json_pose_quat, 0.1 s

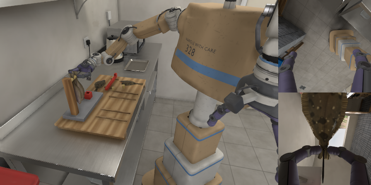R 550 -340 1147, 63 77 0, -77 63 0, 11, tips 0 -14 130, 0 13 131. L 321 346 1268, 0 0 -100, 0 -100 0, 126, tips 0 75 146, 0 -74 147. Base. Camera 601 454 1531, -38 -75 -54, -89 45 1
{"right": {"position": [0.550, -0.340, 1.147], "rotation": [0.640, -0.303, 0.637, 0.303], "gripper": 0.011, "thumb": [0.000, -0.014, 0.130], "index": [0.000, 0.013, 0.131]}, "left": {"position": [0.321, 0.346, 1.268], "rotation": [0.000, -1.000, 0.000, 0.001], "gripper": 0.126, "thumb": [0.000, 0.075, 0.146], "index": [0.000, -0.074, 0.147]}, "base": [0.000, 0.000, 0.000]}

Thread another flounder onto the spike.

{"right": {"position": [0.552, -0.339, 1.146], "rotation": [0.641, -0.303, 0.637, 0.303], "gripper": 0.009, "thumb": [0.000, -0.014, 0.129], "index": [0.000, 0.013, 0.130]}, "left": {"rotation": [0.000, -1.000, 0.000, 0.000]}}
